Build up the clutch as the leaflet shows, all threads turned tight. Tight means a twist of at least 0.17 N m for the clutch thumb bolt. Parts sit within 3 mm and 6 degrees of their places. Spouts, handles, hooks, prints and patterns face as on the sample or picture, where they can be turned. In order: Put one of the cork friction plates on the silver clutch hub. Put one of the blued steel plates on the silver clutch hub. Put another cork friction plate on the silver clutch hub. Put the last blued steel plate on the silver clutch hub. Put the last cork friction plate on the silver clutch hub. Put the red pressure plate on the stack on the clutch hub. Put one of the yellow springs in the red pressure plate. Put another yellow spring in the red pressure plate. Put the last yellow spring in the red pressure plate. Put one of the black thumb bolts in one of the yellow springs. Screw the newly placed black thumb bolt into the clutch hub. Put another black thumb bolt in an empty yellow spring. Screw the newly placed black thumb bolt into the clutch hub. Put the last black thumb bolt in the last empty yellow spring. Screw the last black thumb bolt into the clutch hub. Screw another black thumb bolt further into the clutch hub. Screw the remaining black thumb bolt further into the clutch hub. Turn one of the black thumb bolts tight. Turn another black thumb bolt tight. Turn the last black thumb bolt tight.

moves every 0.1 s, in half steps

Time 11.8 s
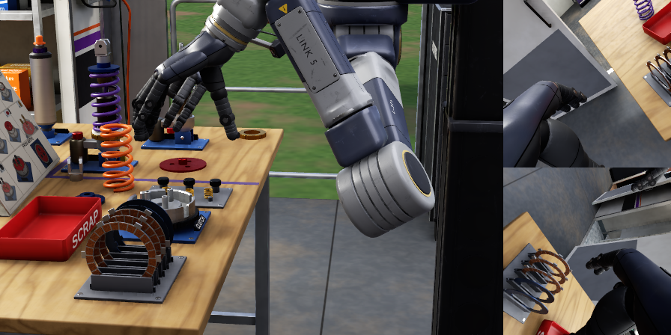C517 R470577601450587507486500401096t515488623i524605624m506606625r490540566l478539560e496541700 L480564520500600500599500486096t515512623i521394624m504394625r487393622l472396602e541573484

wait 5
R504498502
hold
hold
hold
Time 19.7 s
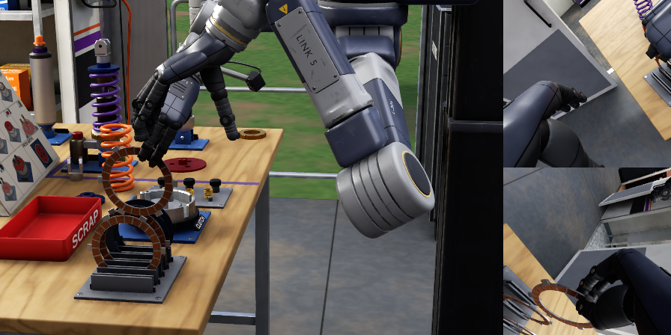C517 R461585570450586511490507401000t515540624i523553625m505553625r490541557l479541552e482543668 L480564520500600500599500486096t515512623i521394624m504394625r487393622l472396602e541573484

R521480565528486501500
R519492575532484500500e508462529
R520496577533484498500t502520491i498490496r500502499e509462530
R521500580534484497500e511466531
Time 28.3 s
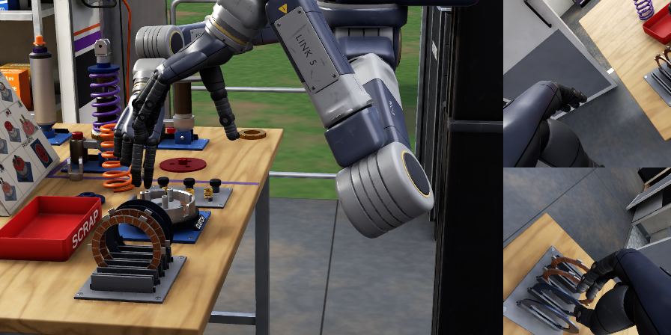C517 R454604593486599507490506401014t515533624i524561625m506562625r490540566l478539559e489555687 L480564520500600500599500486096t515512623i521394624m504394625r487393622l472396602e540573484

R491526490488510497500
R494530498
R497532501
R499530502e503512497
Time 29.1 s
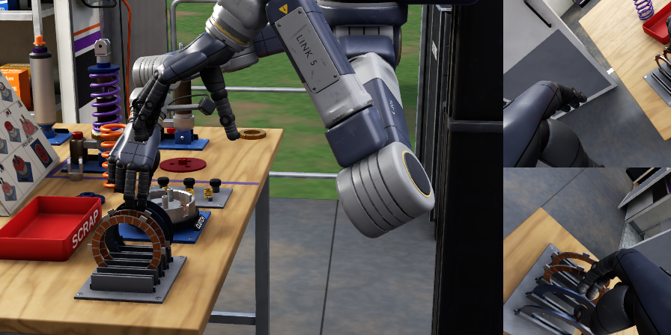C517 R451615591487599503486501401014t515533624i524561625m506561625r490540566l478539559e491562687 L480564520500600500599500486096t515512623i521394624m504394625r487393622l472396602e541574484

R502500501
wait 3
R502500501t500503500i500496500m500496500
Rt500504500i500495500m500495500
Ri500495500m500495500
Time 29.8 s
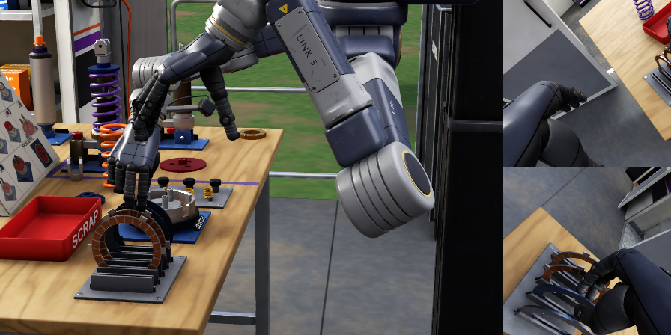C517 R451615591487599502486501401009t515535624i524559625m506558625r490540566l478539559e491562687 L480564520500600500599500486096t515512623i521394624m504394625r487393622l472396602e541574484

Rt500503500i500495500m500495500
Rt500503500i500495500m500495500
Ri500495500m500495500
Rt500503501i500496500
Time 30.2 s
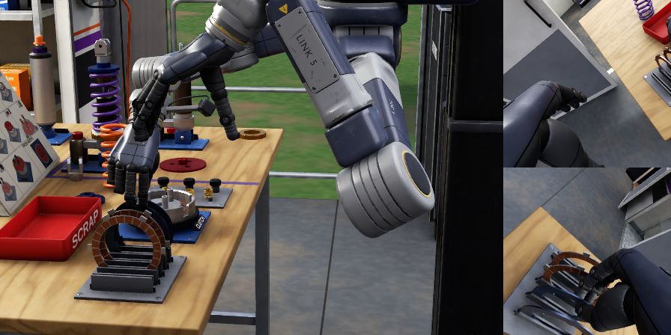C517 R451615591487599503486501401000t515538624i524553626m506553626r490540566l478539559e491562687 L480564520500600500599500486096t515512623i521394624m504394625r487393622l472396602e541573484

Rt501503499i499498499m500498499
Rt501512495i498495497m500494496r500500498l501501498
R503500503t502520491i497491495m499491494r500500497
Rt502521491i498490496m499490494l501500497
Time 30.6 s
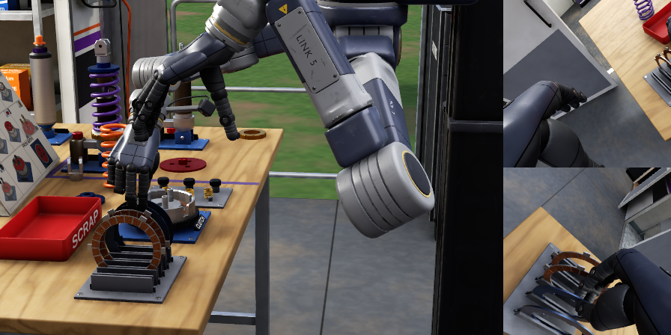C517 R451615591487599503486501401000t515540624i523552625m507552625r490540565l479540558e491562687 L480564520500600500599500486096t515512623i521394624m504394625r487393622l472396602e541573484

R504492502i498490496r500500497l500500498
R504484502m499490495r500500497l500500498
R504470502r500500497l500500498
R504458502r500500497l500501498
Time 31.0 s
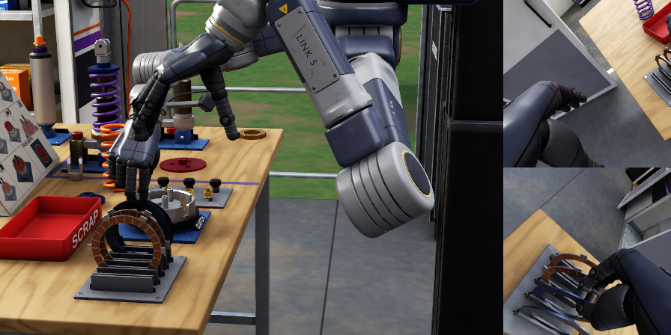C517 R451612591487599502486501401000t515540624i524551625m506551625r490540561l479540555e491561687 L480564520500600500599500486096t515512623i521394624m504394625r487393622l472396602e541573484

R511442500
R515426500r500501497l500501498e493464506
R522414500e491452505
R528410501e492450503
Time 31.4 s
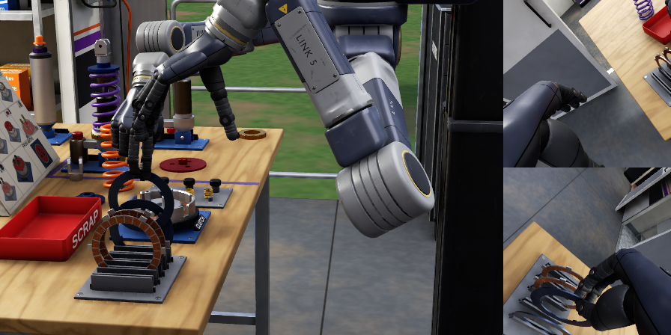C517 R454597591487599502486501401000t515540623i524551625m506552625r491540558l479541553e490553688 L480564520500600500599500486096t515512623i521394624m504394625r487393622l472396602e541573484

R532420507506496502500r499501498l500501498e494450504
R530436517512492503500e496452505
R525458528517486505500e498458504
R522478537523482507500r500502499
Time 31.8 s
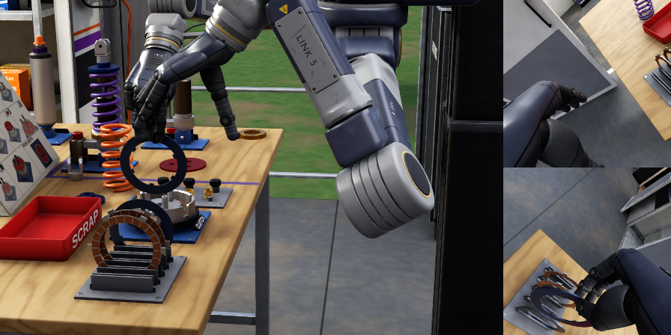C517 R460583595484598509492508401000t515540623i524551625m506552625r490541556l478542551e489543689 L480564520500600500599500486096t515512623i521394624m504394625r487393622l472396602e541573484

R520496545526480506500
R517508548527478507500
R513516547529478508500
R511520546529480508500
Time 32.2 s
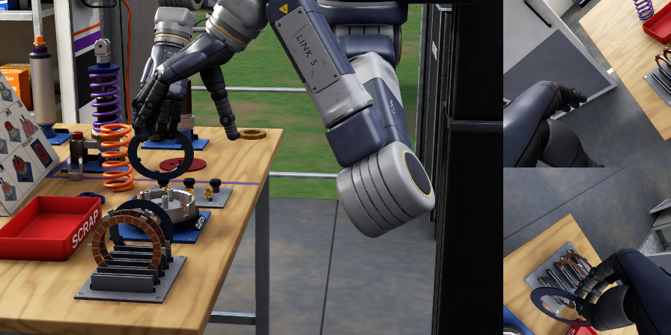C517 R463584605476593526507528404000t515540623i524551625m506552625r490543556l478542551e489538691 L480564520500600500599500486096t515512623i521394624m504394625r487393622l472396602e541574485

R510524545529478510500e502478501
R509526547529478510500e503478503
R509528547529478508500e502482501
R510528545529478508500
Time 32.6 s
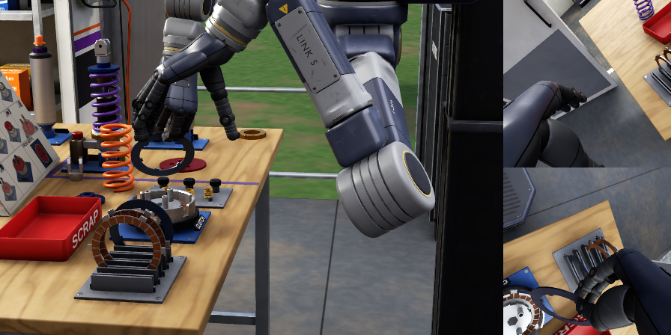C517 R464590616464584541519549415000t515540623i524551625m506552625r490543556l478542551e490534691 L480564520500600500599500486096t515512623i521394624m504394625r487393622l472396602e541574485

R508528544529480510500
R510528545529480510500
R509528547529478510500
R507528546529478510500
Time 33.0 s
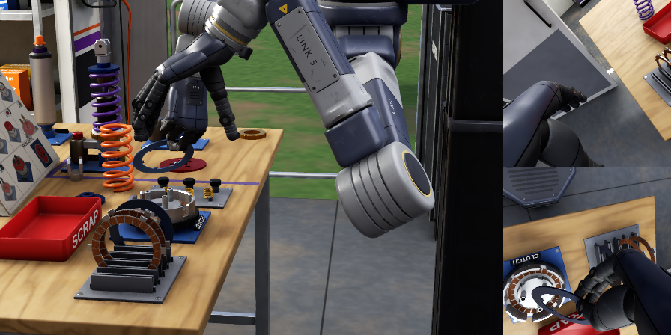C517 R465596626451571551528568432000t515540623i524551625m506552625r490543556l478542551e490532691 L480564520500600500599500486096t515512623i521394624m504394625r487393622l472396602e541573484

R507530542529478508500
R506534537529478508500
R502536531529478510500e491496481
R500538526527480509500e488496476
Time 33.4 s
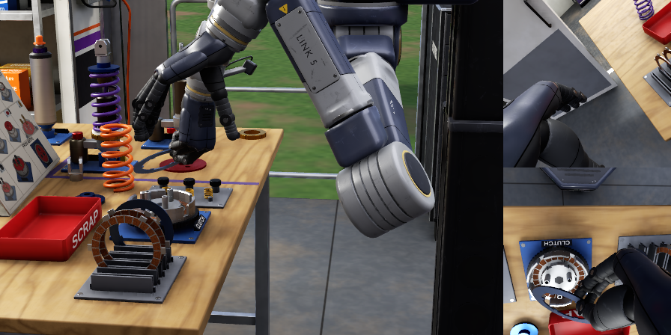C517 R465603634437555555532583454000t515540623i524551625m506552625r490543556l478542551e489531689 L480564520500600500599500486096t515512623i521394624m504394625r487393622l472396602e541574484

R500540522525482508500e486504471
R499540517521484507500e487510475
R502536512516488504500
R501532507509494504500
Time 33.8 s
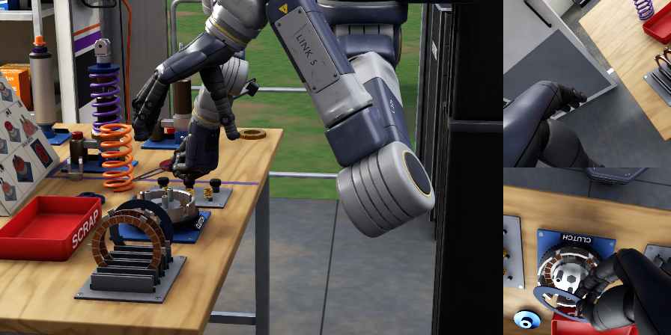C517 R464611638428543555533590472000t515540623i524551625m506552625r490543556l478542551e486532683 L480564520500600500599500486096t515512623i521394624m504394625r487393622l472396602e541573485

R502524505504498502500
R503514503
hold
R502500501
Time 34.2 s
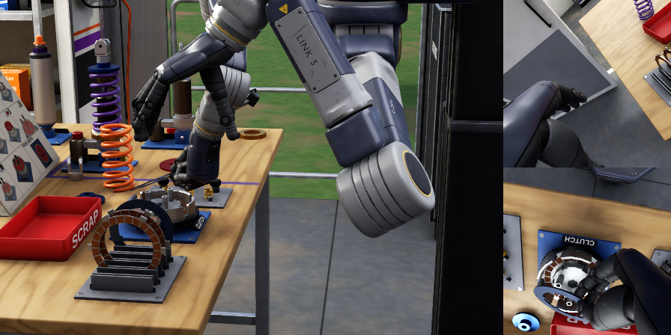C517 R464615638428541555532591474000t515540623i524551625m506552625r490543556l478542551e486535682 L480564520500600500599500486096t515512623i521394624m504394625r487393622l472396602e541574485

hold
hold
R504502502
R504504502501500503500
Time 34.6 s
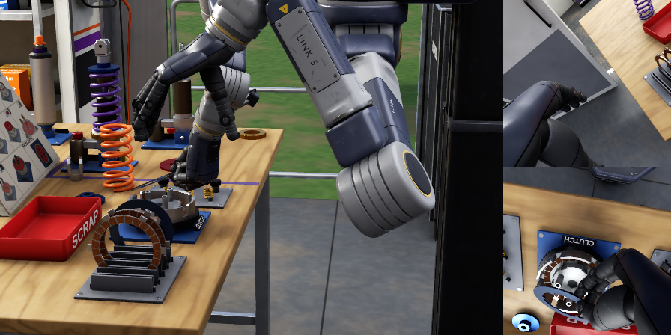C517 R464615638428541555532591474000t515540623i524551625m506552625r490543556l478542551e486535682 L480564520500600500599500486096t515512623i521394624m504394625r487393622l472396602e541574485

R502508501503500503500
R502510501505500504500
R503514499502500505500
R503516499502500505500
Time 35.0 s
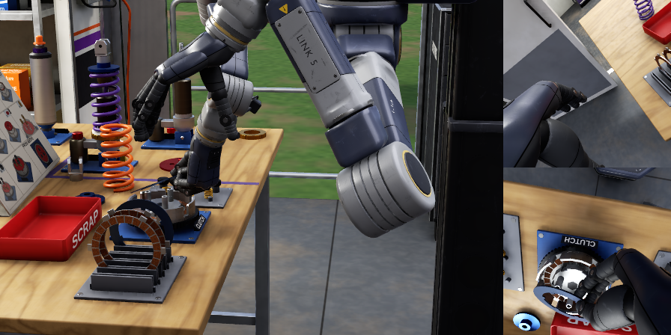C517 R464618638427538556530592476000t515540623i524551625m506552625r490543556l478542551e485537679 L480564520500600500599500486096t515512623i521394624m504394625r487393622l472396602e541574485

R502518501
R502518501
R502516501
R504514502
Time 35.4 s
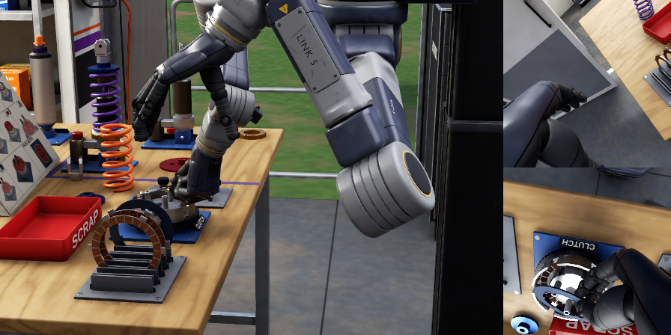C517 R464622638426537557529593477000t515540623i524551625m506552625r490543556l478542551e484540678 L480564520500600500599500486096t515512623i521394624m504394625r487393622l472396602e541573485

R504512502
R502508501t501515494i498493497m500492496
Rt500505498i499498499m500497499
R501500503t500499500i500501500m500501500
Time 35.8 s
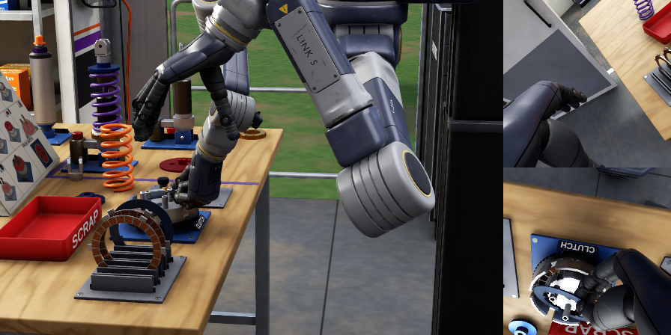C517 R464624638426537557529593477000t515539624i524552625m506552625r490543556l478542551e484541678 L480564520500600500599500486096t515512623i521394624m504394625r487393622l472396602e541573485

Rt500498500i500502500m500502500
Rt500497500i500503500m500504500
Ri500503500
hold
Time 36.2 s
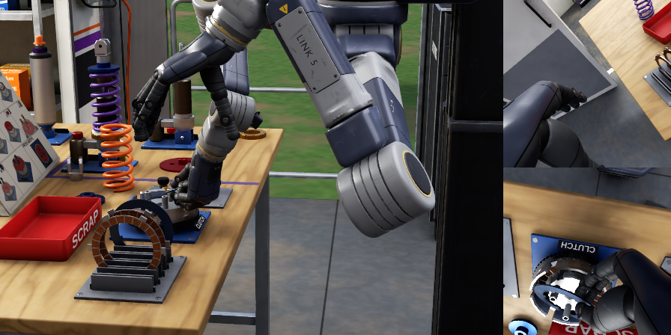C517 R464624638426537557529593477004t515536624i524555625m506555625r490543556l478542551e484541678 L480564520500600500599500486096t515512623i521394624m504394625r487393622l472396602e541574485

Rt500501500
hold
Rm499500500
R502498501
R502496501
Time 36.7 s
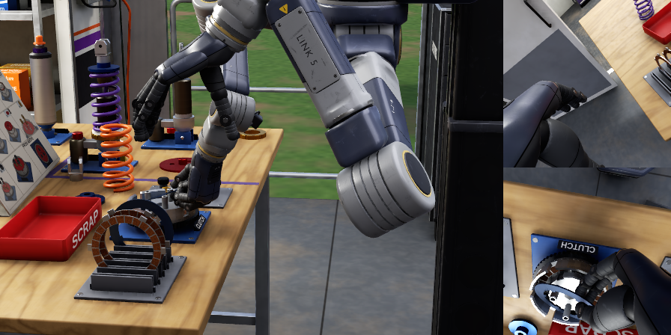C517 R464624638426537557529593477004t515537624i524556625m505556625r490543556l478542551e484541678 L480564520500600500599500486096t515512623i521394624m504394625r487393622l472396602e541574485

hold
R504496500
R507498499
R509500495
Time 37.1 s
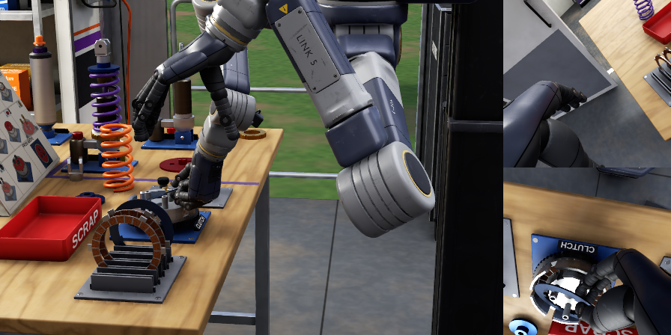C517 R464623638426537557529593477004t515537624i524556625m505556625r490543556l478542551e484541677 L480564520500600500599500486096t515512623i521394624m504394625r487393622l472396602e541573485

R511502494
R517504490e495502485
R521504487
R521504487
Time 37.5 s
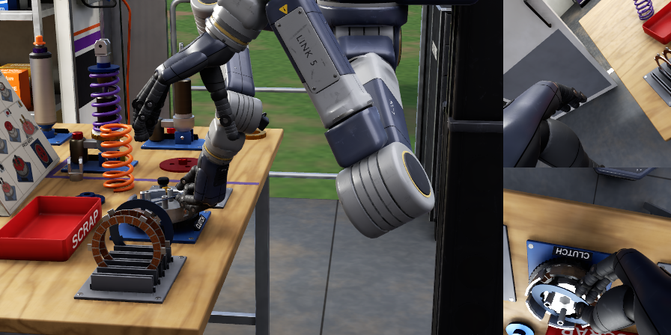C517 R467624635426537557529593477004t515537624i524556625m505556625r490543556l478542551e483542674 L480564520500600500599500486096t515512623i521394624m504394625r487393622l472396602e541574484

R521504487i500502500m501502500r500499502l500499501
R517502490t500499500r500497503l501497503
R511500494t500498500i500502500m501503500r500498506l501498505
R507500499t500498501r500499504l500499503
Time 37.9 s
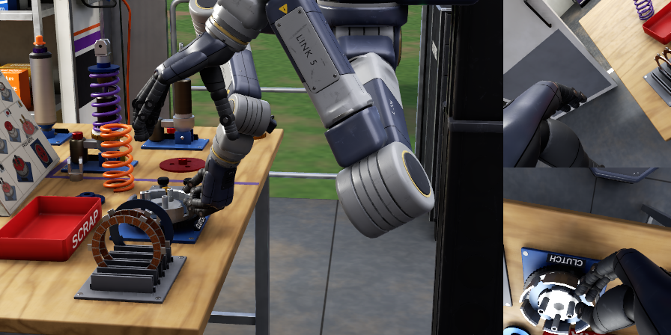C517 R471625633426537557529593477007t515536624i524558625m506558625r490540559l479539554e483544672 L480564520500600500599500486096t515512623i521394624m504394625r487393622l472396602e541573484

Ri500501500r500500503l500500502
Rr500500502l500500502
Rr500500502
R502498501t501498500i500503500m500502500r500500502
R503492499496502500500r500500502l500500502
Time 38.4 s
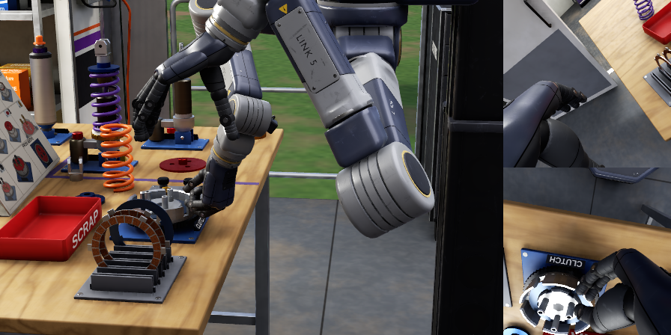C517 R471625632426537557529593477010t515534625i524559625m506559625r490540563l478539557e483544671 L480564520500600500599500486096t515512623i521394624m504394625r487393622l472396602e541573484

R505482498491504501500r500500502
R509470495485508500500t500499500r500500502
R511462489478510500500l501500501
R513456479472512499500r500500501l501500501
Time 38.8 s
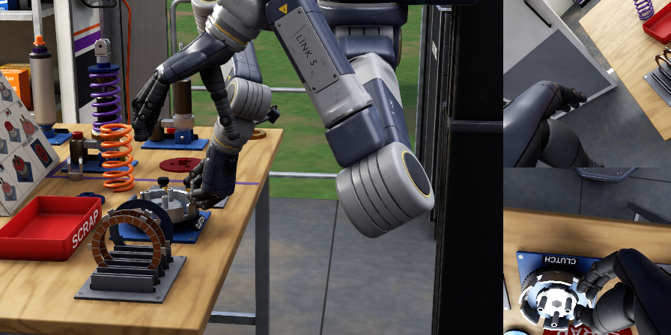C517 R472619631429543556527590465013t515533625i524562625m506561625r490540565l478539559e484542677 L480564520500600500599500486096t515512623i521394624m504394625r487393622l472396602e541573484

R511452468470514500500e507486525
R508456454468516500500e503492514
R504462443468516500500e499500502
R504464439468516500500e498504495
